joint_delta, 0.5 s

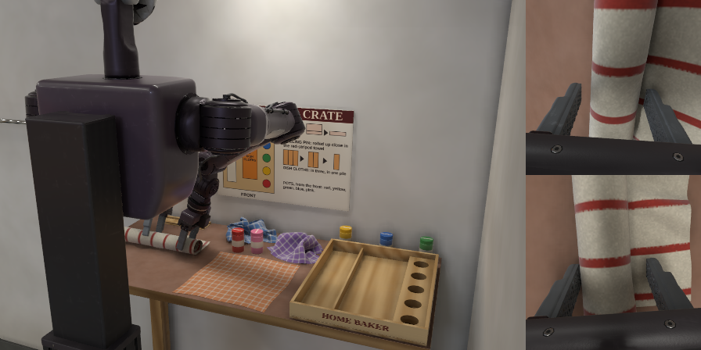R joints 84 7 -118 84 -41 1 77, 441 95 31, 0 34 -94, 100 -1 -1, 63. L joints 86 22 -126 65 -77 31 38, 442 221 37, -49 0 -87, 87 -1 -49, 61. Torso joints 831. Base. Camera -828 -661 672, 89 35 -28, 37 -93 0

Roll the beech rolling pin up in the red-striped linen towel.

R500501500500500500500500 L545654552754593284631500 B500500500
